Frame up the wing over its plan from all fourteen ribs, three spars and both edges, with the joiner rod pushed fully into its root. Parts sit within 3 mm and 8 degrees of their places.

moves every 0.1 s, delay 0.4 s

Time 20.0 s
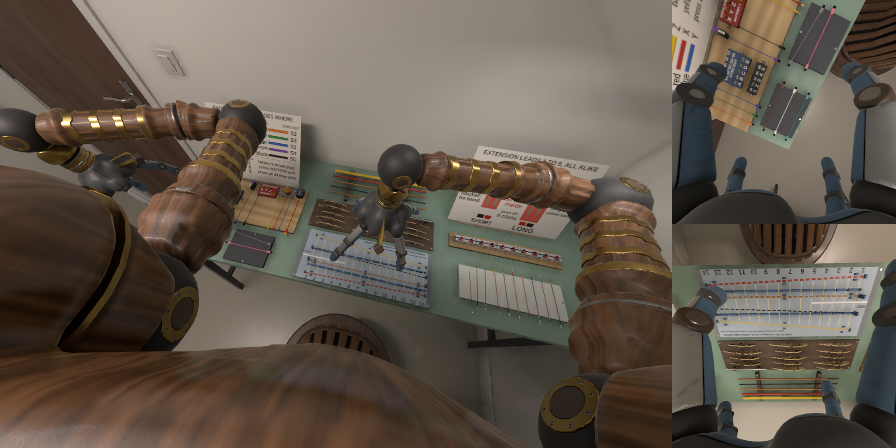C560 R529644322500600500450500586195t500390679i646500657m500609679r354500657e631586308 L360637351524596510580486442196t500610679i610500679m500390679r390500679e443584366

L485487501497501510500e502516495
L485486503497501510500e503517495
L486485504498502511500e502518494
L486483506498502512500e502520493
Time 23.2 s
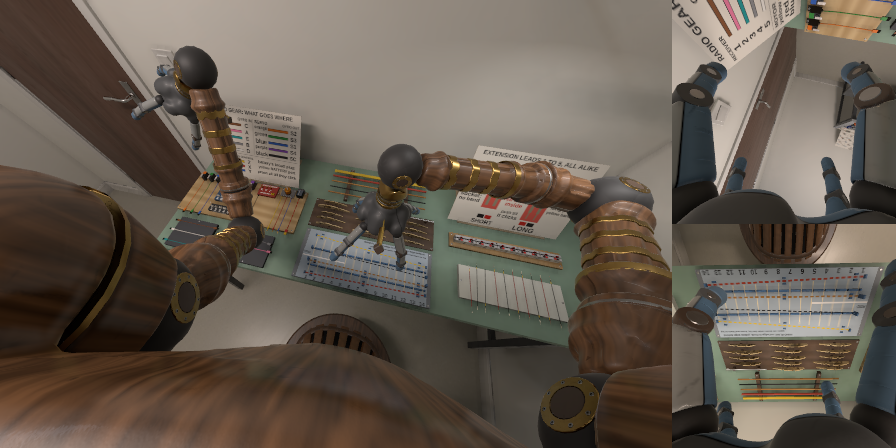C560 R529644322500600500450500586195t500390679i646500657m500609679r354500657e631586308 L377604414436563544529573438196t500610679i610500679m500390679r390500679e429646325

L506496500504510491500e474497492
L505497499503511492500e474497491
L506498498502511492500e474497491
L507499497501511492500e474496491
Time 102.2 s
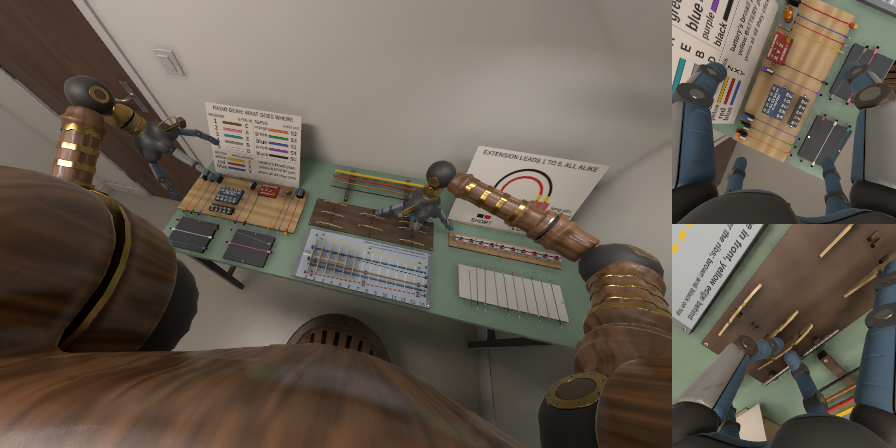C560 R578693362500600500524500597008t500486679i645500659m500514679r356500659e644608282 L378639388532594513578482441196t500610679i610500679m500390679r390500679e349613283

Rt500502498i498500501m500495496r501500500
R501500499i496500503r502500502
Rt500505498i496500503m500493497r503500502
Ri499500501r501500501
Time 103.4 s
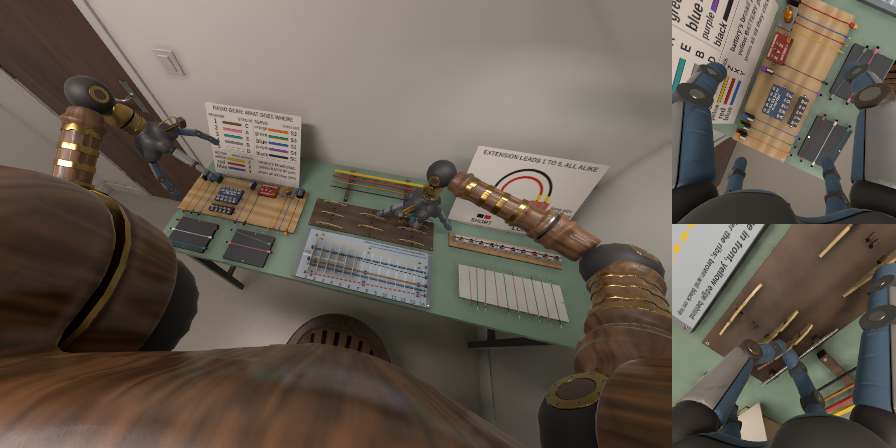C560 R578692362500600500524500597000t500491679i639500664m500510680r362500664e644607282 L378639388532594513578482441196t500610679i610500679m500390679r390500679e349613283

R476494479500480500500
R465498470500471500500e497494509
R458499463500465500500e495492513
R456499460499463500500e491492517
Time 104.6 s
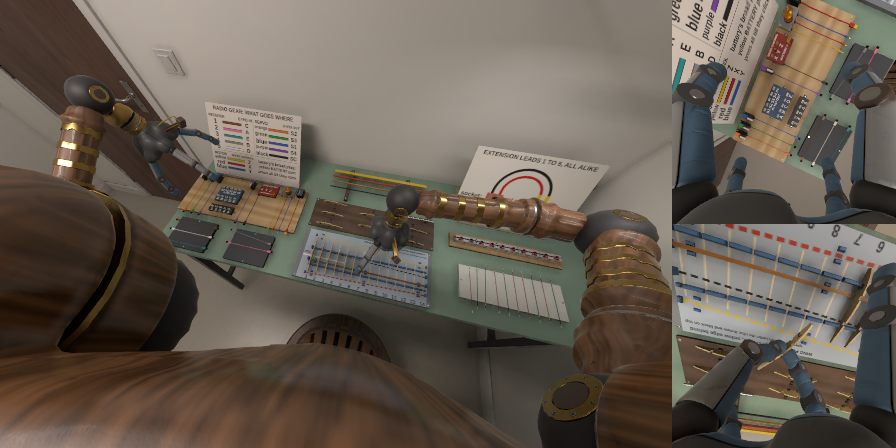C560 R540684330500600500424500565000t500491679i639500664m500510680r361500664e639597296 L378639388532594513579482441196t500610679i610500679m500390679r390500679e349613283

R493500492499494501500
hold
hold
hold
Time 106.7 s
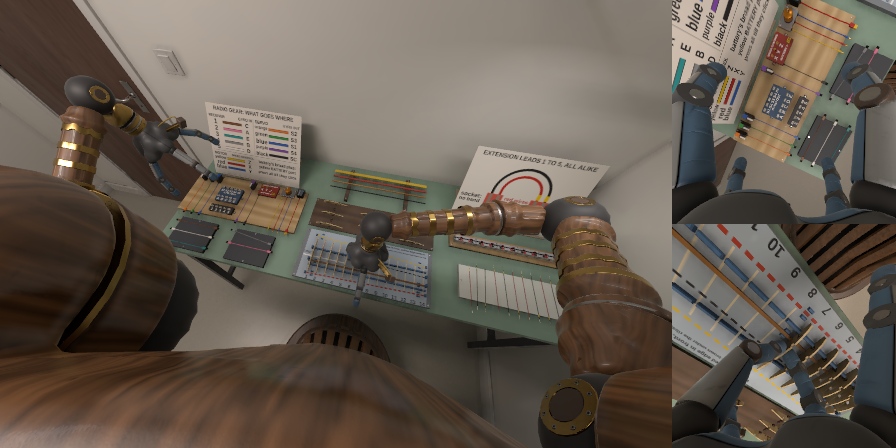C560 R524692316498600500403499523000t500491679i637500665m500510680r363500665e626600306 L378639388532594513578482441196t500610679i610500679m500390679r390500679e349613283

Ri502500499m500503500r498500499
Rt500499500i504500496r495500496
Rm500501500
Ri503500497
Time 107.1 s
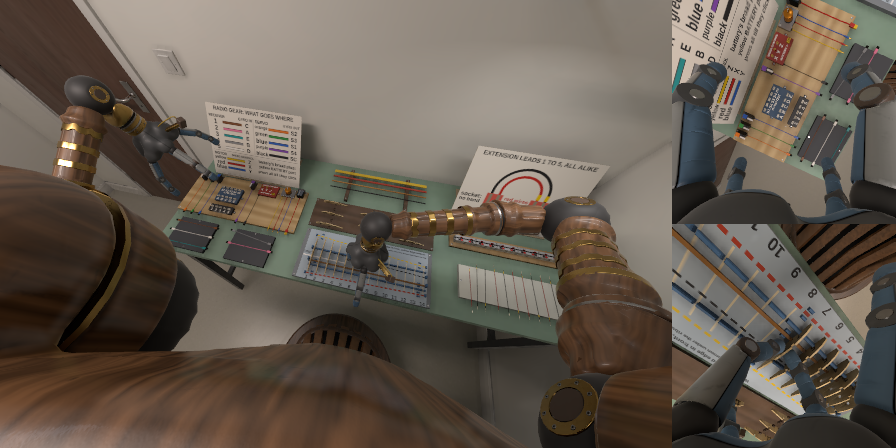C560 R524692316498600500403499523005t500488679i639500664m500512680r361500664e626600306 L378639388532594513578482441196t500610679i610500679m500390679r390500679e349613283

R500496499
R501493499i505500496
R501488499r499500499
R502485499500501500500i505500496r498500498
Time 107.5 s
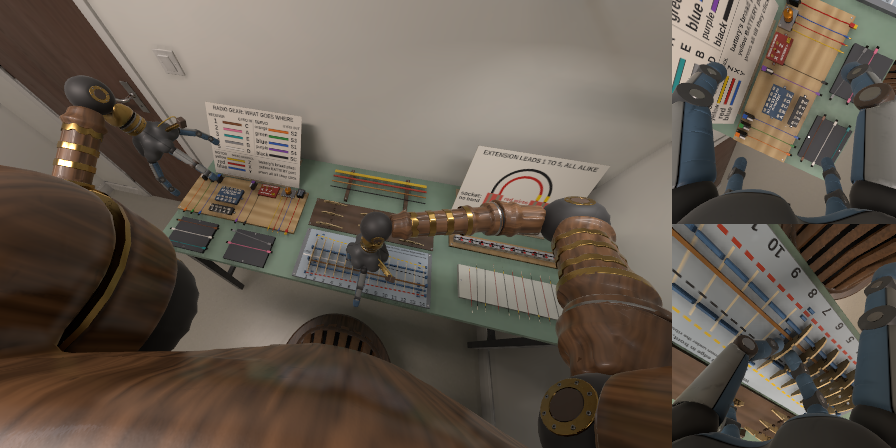C560 R524692316498600500403499523008t500486679i638500664m500514679r358500661e626600306 L378639388532594513578482441196t500610679i610500679m500390679r390500679e349613283

R506486503500505500500i505500496
R512491508500511500500r496500497
R524495517500520500500i503500497r496500496e517498486
R535498524500529500500r497500497e524500478
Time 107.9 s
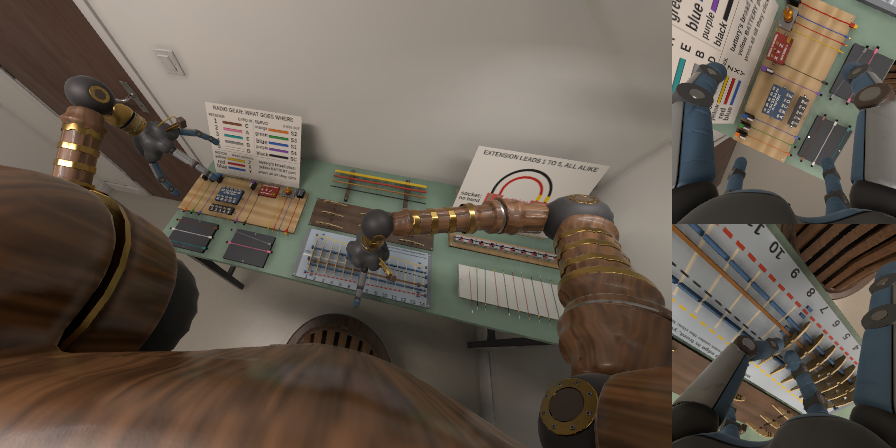C560 R524688316498600500403499523008t500486679i642500662m500514679r357500660e627599307 L378639388532594513578482441196t500610679i610500679m500390679r390500679e349613283

R542500529500535500500i503500497
R545500531500538500500
R545500533500539499500i504500496
R546500533500539499500e515506477
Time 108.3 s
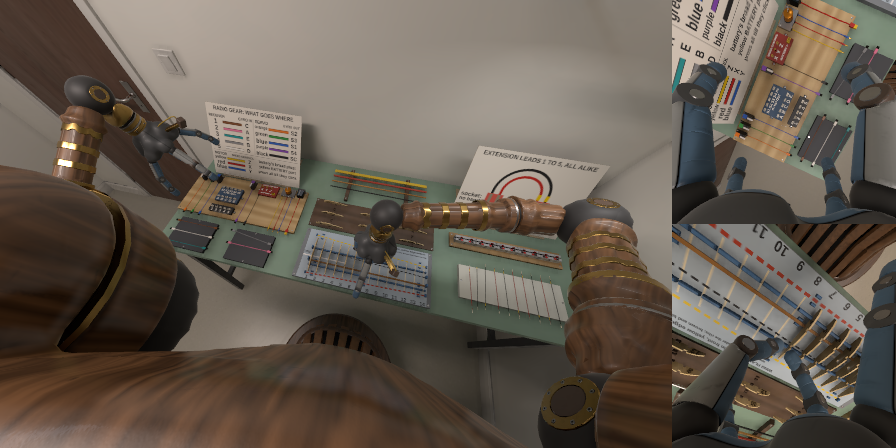C560 R532685322499600500411499545008t500486679i643500660m500514679r355500658e632597303 L378639388532594513578481441196t500610679i610500679m500390679r390500679e350613283

R546500533500539499500e512506480
R545500532500538499500i503500497e509508482
R542502530500535499500e505509486
R538503527501532499500e503507490
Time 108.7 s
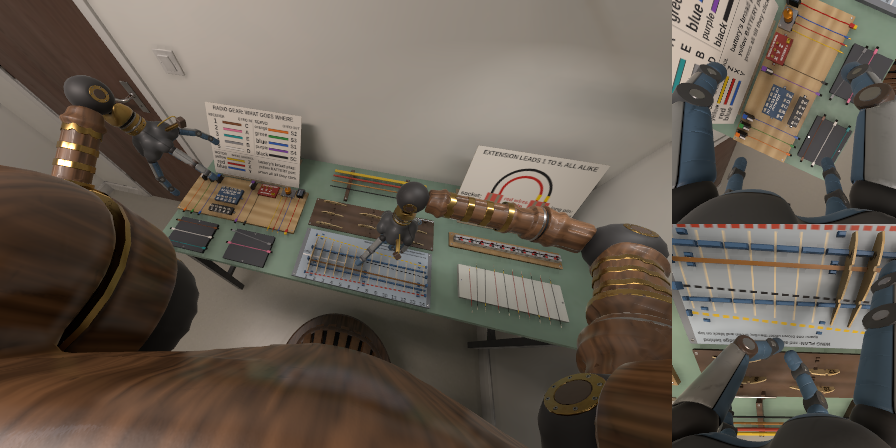C560 R551685337499600500451500587008t500486679i643500660m500514679r354500658e642600290 L378639388532594513578482441196t500610679i610500679m500390679r390500679e349613283

R528502519501523499500
R517500511501514499500i503500497
R507500505501506499500
R502500501
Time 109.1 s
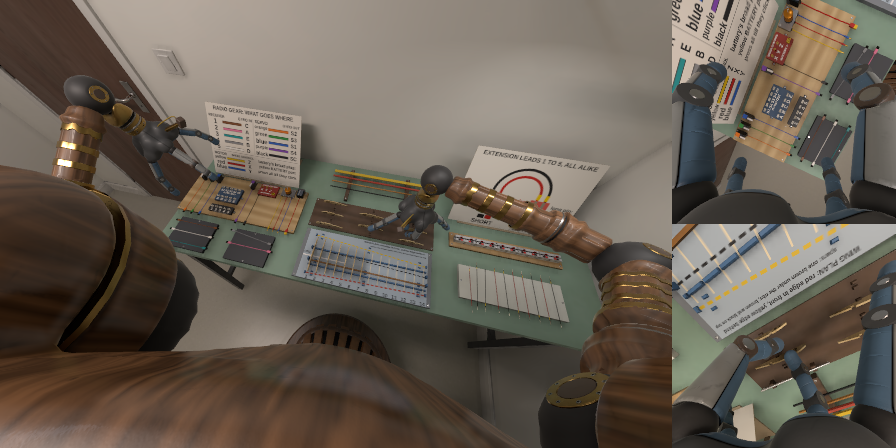C560 R570686350499600499505501600008t500486679i642500661m500514679r354500658e647604281 L378639388532594513579482441196t500610679i610500679m500390679r390500679e349613283

R501500499501500500500i503500497
hold
R500500499i503500497
R500506499i503500497
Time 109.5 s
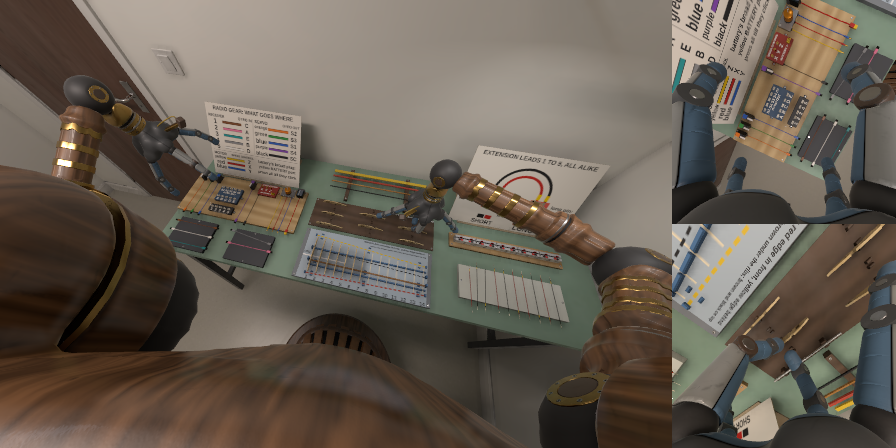C560 R576686355500600499524501597008t500486679i641500662m500514679r354500658e647605279 L378639388532594513578482441196t500610679i610500679m500390679r390500679e349613283

R500512499i503500497
R500513498i506500494
R500510498500499500500
R500508499
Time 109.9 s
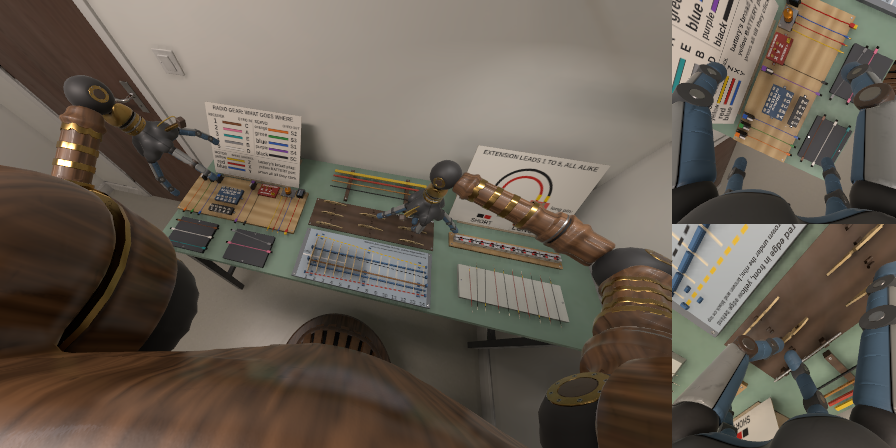C560 R576686355500600500524500597008t500486679i640500663m500514679r354500658e647605279 L378639388532594513579482441196t500610679i610500679m500390679r390500679e349613283

R500505499
R501502499
R501500499
hold
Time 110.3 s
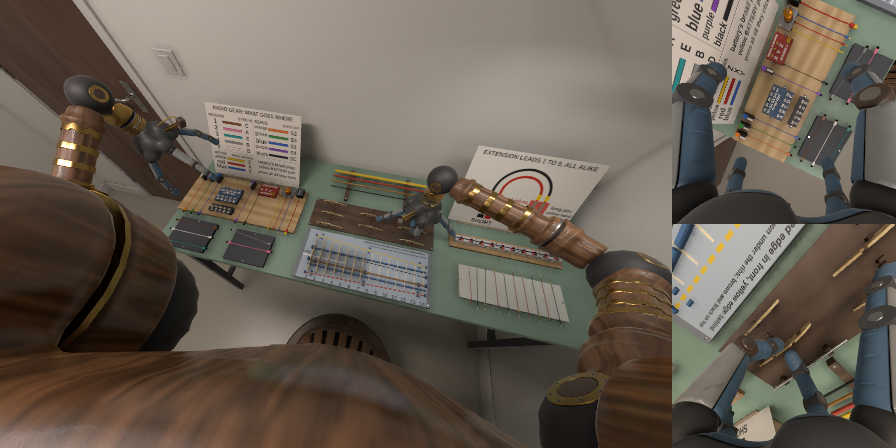C560 R576692355500600500524500597008t500486679i640500663m500514679r354500658e646608278 L378639388532594513578482441196t500610679i610500679m500390679r390500679e349613283

hold
Rt500505500m500494500
hold
Rt500506499m500494499
Rt500502499m500496498
Rt500503497i503500497m500494496r504500504
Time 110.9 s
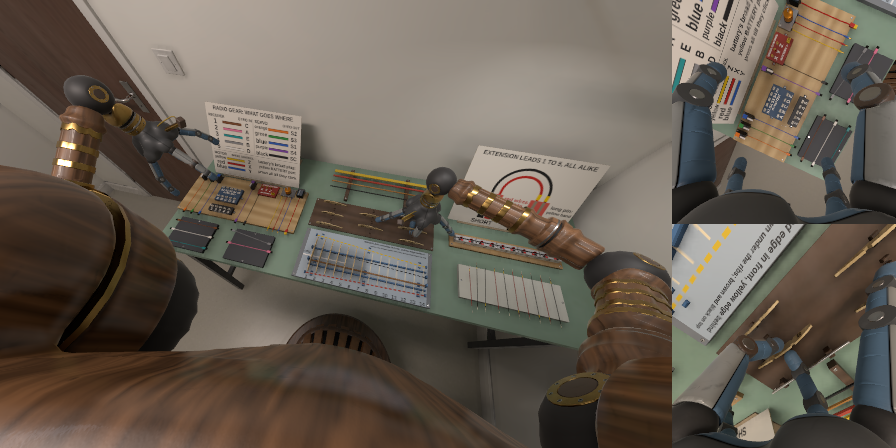C560 R576693355500600500524500597008t500486679i640500663m500514679r354500658e646609278 L378639388532594513578482441196t500610679i610500679m500390679r390500679e349613283

Rt500503498i501500499r507500506
Rt500504498i500500499m500494497r508500506
Ri501500499m500495498r505500504
R501498499i501500499r505500504
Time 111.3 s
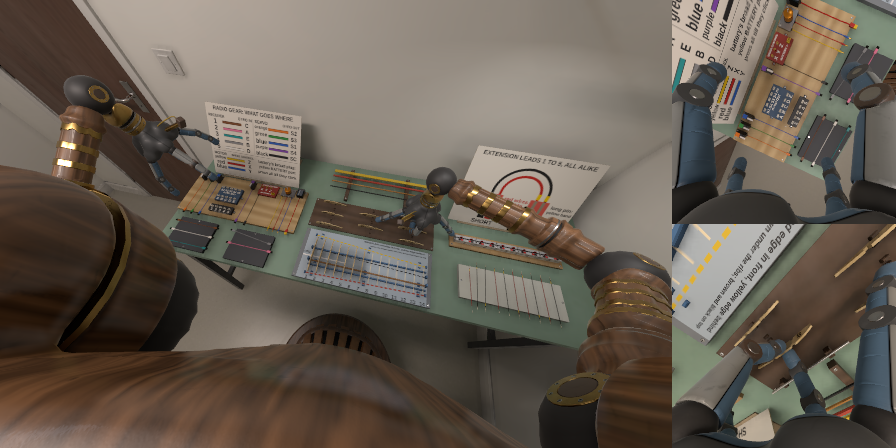C560 R576693355500600500524500597000t500490679i640500663m500510680r354500658e646609278 L378639388532594513578482441196t500610679i610500679m500390679r390500679e349613283

R501493499r506500504
R500486498
R500480498e503489505
R498480496500497500500
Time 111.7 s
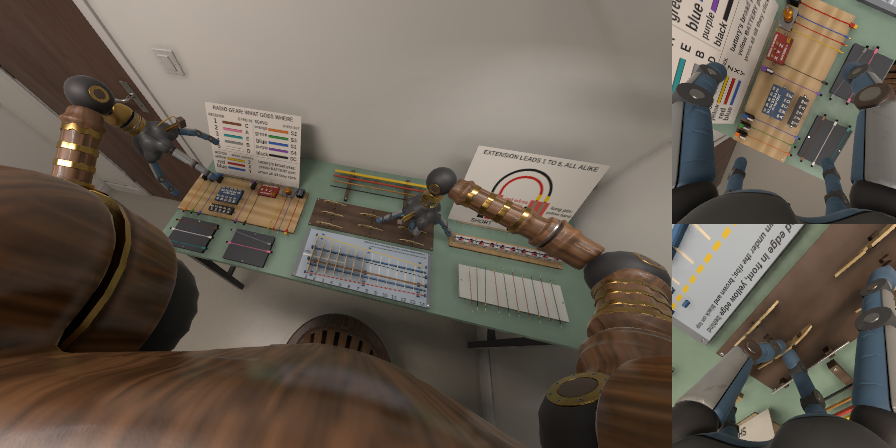C560 R576693355500600500524500597000t500491679i635500666m500510679r362500664e646609278 L378639388532594513579482441196t500610679i610500679m500390679r390500679e349613283

R494485493500493500500
R486491486500485500500
R476496477500475500500
R468498469500468500500e497491511
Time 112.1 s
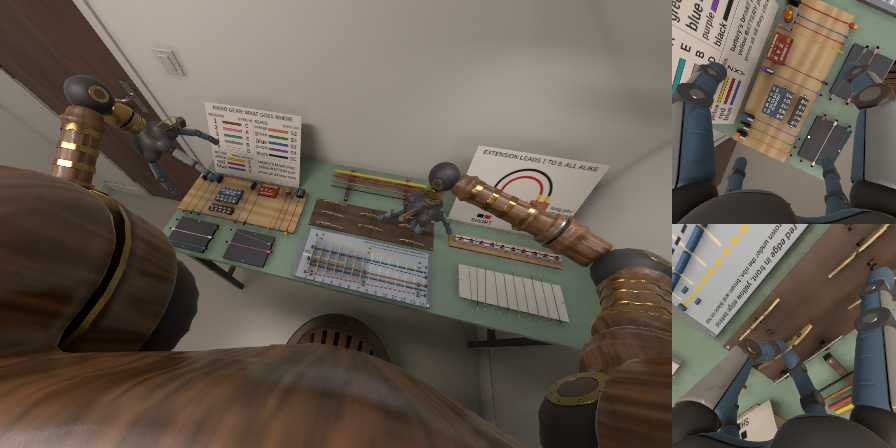C560 R576686355500600500523500597000t500491679i634500667m500510680r368500668e647606279 L378639388532594513578482441196t500610679i610500679m500390679r390500679e349613283

R464499465500464500500e496489514
R463500464499462500500e493490517
R462500463499461500500e490490521
R462500463499462501500e487491523
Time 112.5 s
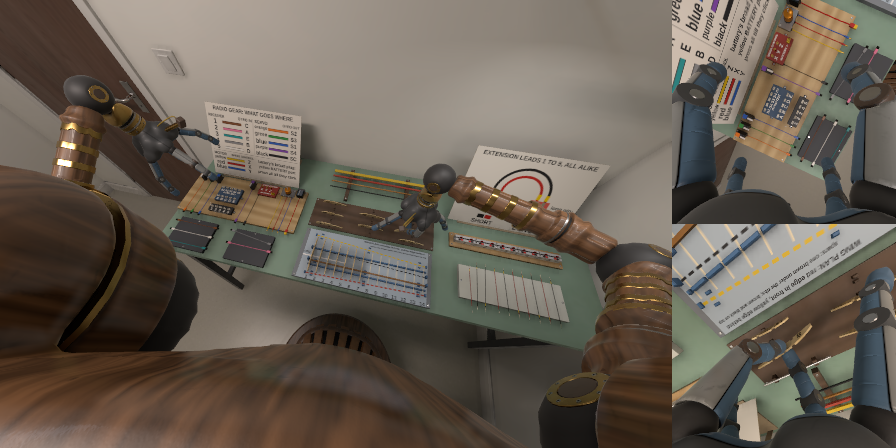C560 R568683348500600500494500600000t500491679i634500667m500510680r368500668e648603280 L378639388532594513578482441196t500610679i610500679m500390679r390500679e349613283

R462501464499462501500
R464502465499463500500
R466503467500466500500
R473503473500472501500
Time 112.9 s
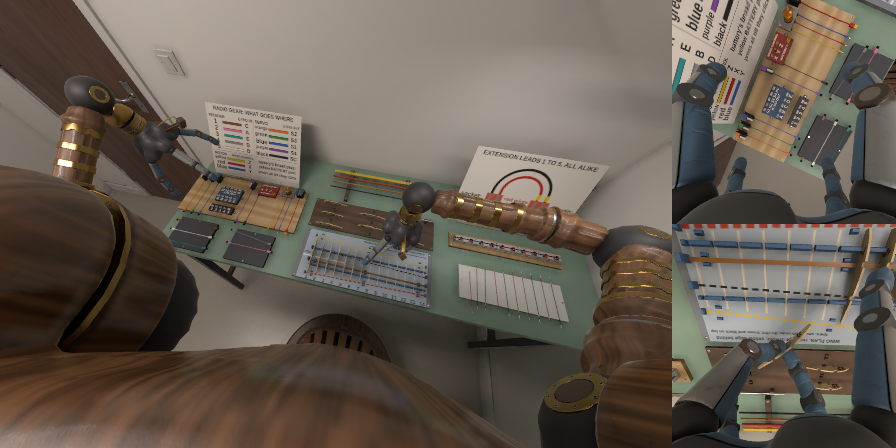C560 R551683332500600501440500580000t500491679i634500667m500510680r368500668e645598288 L378639388532594513578481441196t500610679i610500679m500390679r390500679e349613283

R482502482499481501500
R491501490499490500500
R497500495
hold
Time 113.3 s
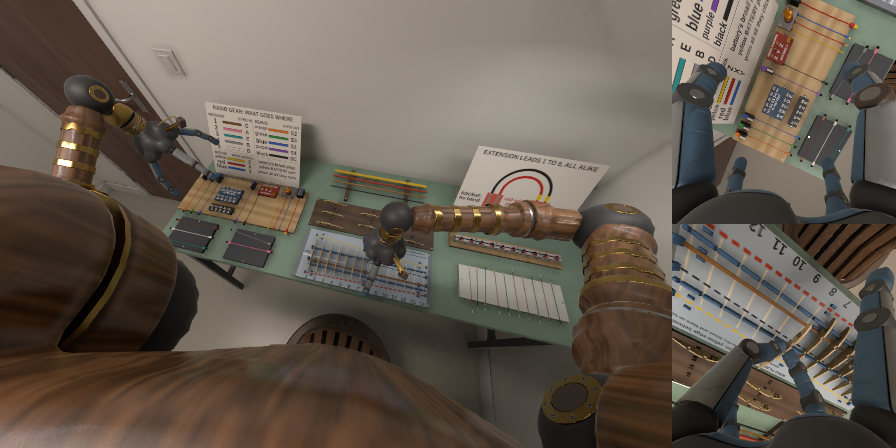C560 R535684318500600501407500537000t500491679i634500667m500510680r368500668e637596299 L378639388532594513579482441196t500610679i610500679m500390679r390500679e349613283

hold
hold
R501505499500501502500e502500498
R501510499e503503496
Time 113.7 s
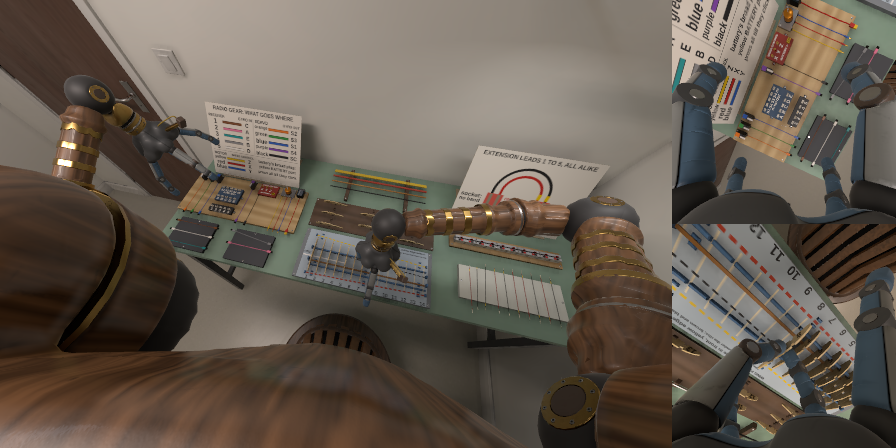C560 R531685314501600500403500524000t500491679i634500667m500510680r368500668e633595303 L378639388532594513579482441196t500610679i610500679m500390679r390500679e349613283

R502510499501500501500
R501509499501500501500
R501507499
R500505499
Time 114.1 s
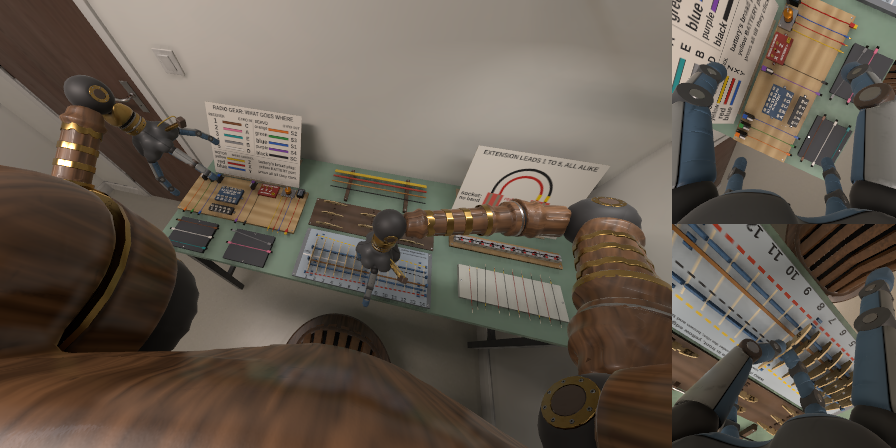C560 R531687314499600500403499525000t500491679i634500667m500510680r368500668e633595303 L378639388532594513578482441196t500610679i610500679m500390679r390500679e349613283

R500504499
R500504498
hold
R501500499
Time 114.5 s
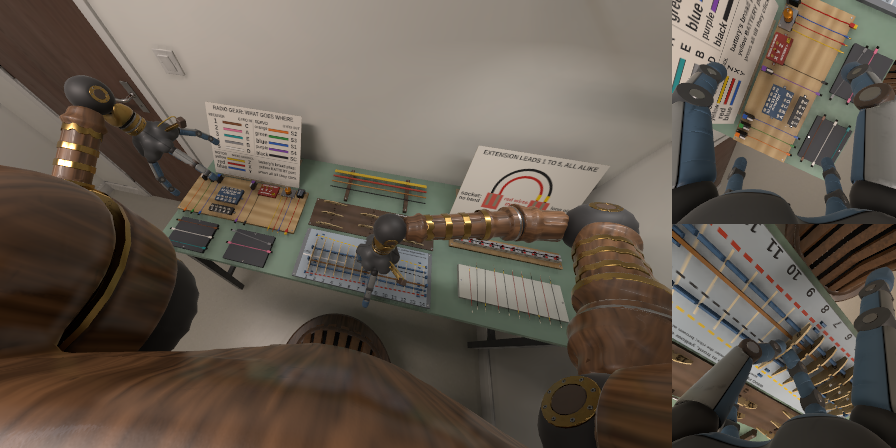C560 R532691314498600501403498525000t500491679i634500667m500510680r368500668e634598301 L378639388532594513578482441196t500610679i610500679m500390679r390500679e349613283

hold
hold
Rt500503499i503500498m500496498
Rt500501499i501500499m500499499
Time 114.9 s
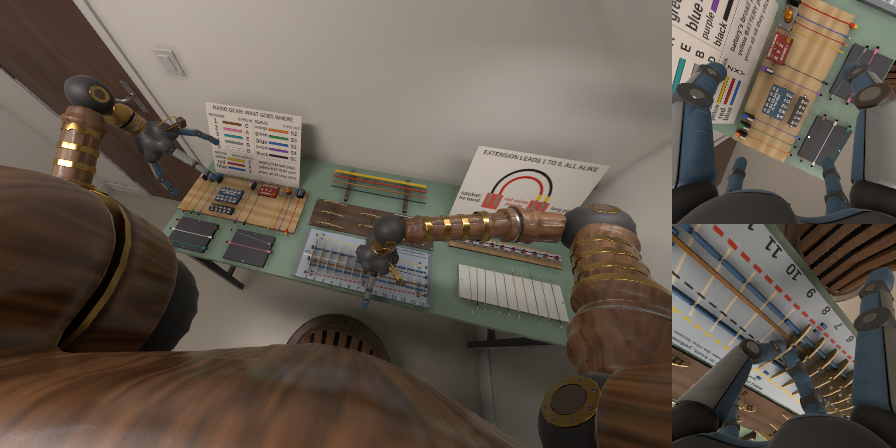C560 R531692314498600501403498525000t500491679i634500667m500510680r368500668e634599301 L378639388532594513578482441196t500610679i610500679m500390679r390500679e349613283

Rt500499500i501500500m500501500
Rt500498500m500501500
Rt500498500i499500501m500502500
Rt500497500i499500501m500503500
Rt500497500m500503500
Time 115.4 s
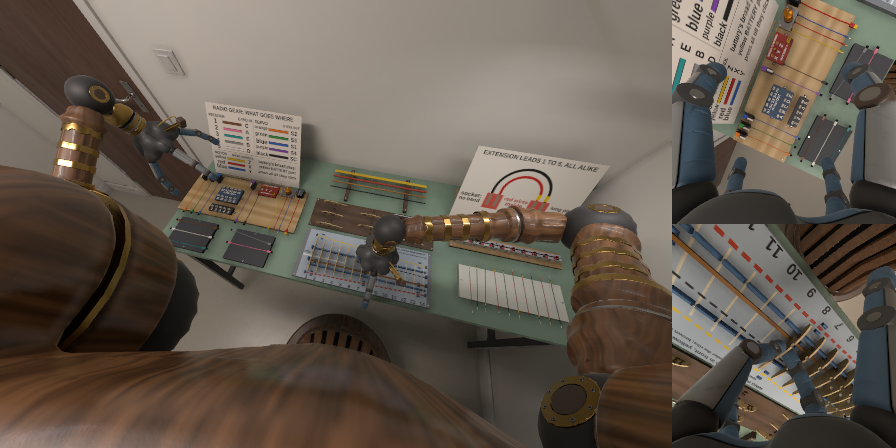C560 R531692314498600501403498525000t500491679i635500667m500510680r368500668e634599301 L378639388532594513578482441196t500610679i610500679m500390679r390500679e349613283

Rt500498500i506500496m500503500r494500496
Ri507500494r490500493
Ri510500492m500500499r489500492
hold
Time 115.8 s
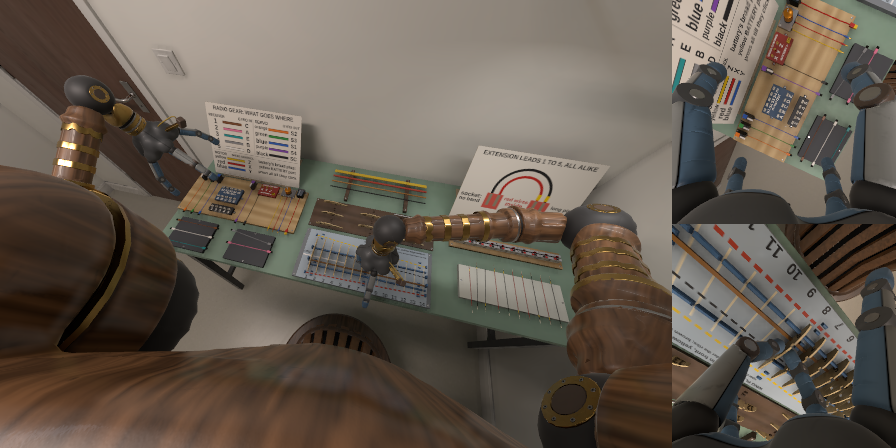C560 R531692314498600501403498525005t500488679i634500668m500512680r368500668e634599301 L378639388532594513578482441196t500610679i610500679m500390679r390500679e349613283

R501496499
R501492499i502500498r498500498
R500488499r498500498
R499485499r498500498
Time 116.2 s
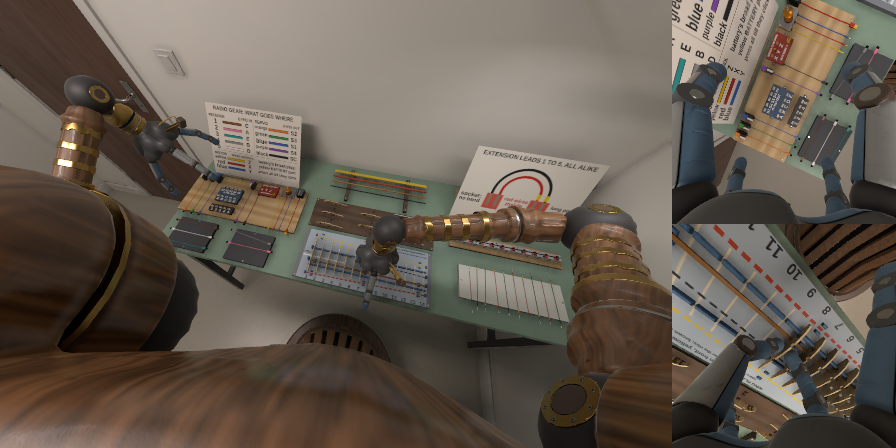C560 R531692314498600501403498525008t500486679i642500661m500514679r358500661e634599301 L378639388532594513578482441196t500610679i610500679m500390679r390500679e349613283

R497486503500504500500i501500499
R492491510500511500500i501500499r499500499
R483496521500521500500
R475498530499529499500e472519515
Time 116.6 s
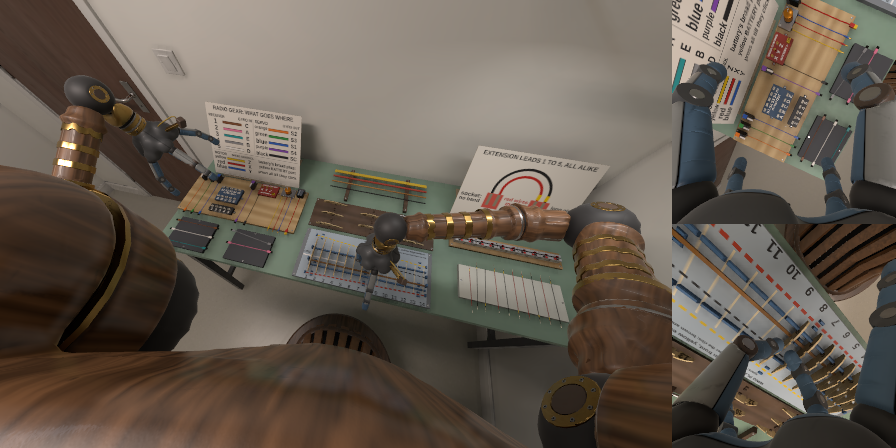C560 R531688314498600501403498525008t500486679i645500659m500513679r356500659e634597301 L378639388532594513578482441196t500610679i610500679m500390679r390500679e349613283

R469499535499534499500e465522517
R466500538500537500500e462522516
R466500539501538500500
R467499540501539500500
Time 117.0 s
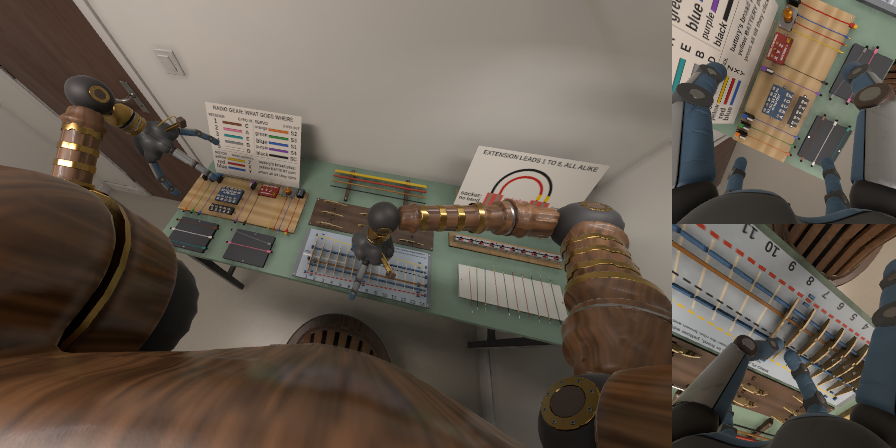C560 R526685322498600501412498547008t500486679i646500658m500513679r355500658e630600303 L378639388532594513579482441196t500610679i610500679m500390679r390500679e349613283

R466500540501539500500e457516514
R467501539501538500500e456511515
R469501537501536500500e458509513
R472502533502532500500e462507510
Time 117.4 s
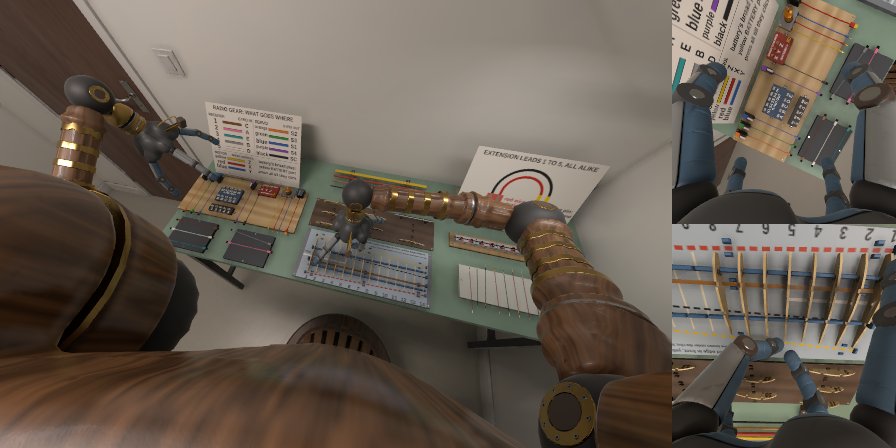C560 R511685339500600499451500587008t500486679i646500658m500513679r354500658e614609310 L378639388532594513579482441196t500610679i610500679m500390679r390500679e350613283

R480502524502523500500
R488500514502514501500
R495499506502506501500
hold
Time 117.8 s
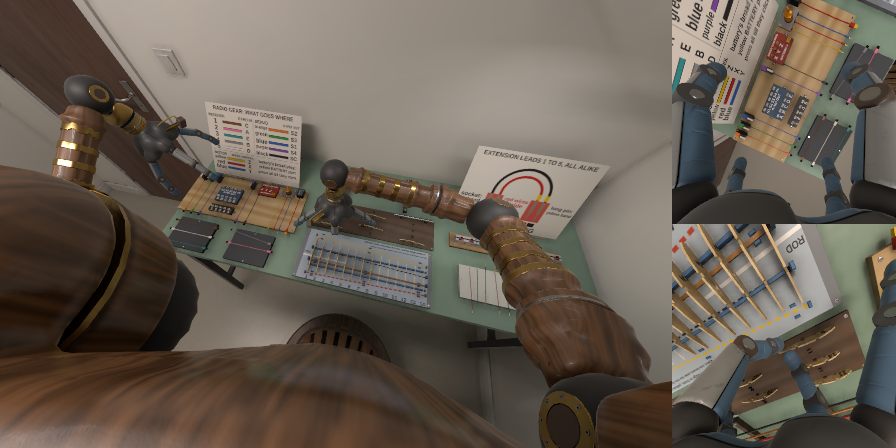C560 R497685356500600498506502600008t500486679i646500658m500513679r354500658e596614316 L378639388532594513579482441196t500610679i610500679m500390679r390500679e350613283

hold
hold
R501507499
R501514499
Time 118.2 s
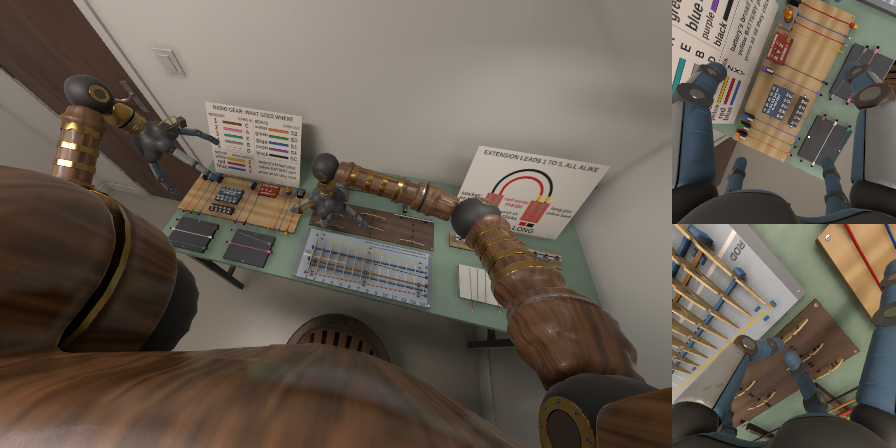C560 R492686361500600499525501597008t500486679i646500658m500513679r354500658e587616318 L378639388532594513579482441196t500610679i610500679m500390679r390500679e350613282

R500514499
R500510499
R501508499
R501505499
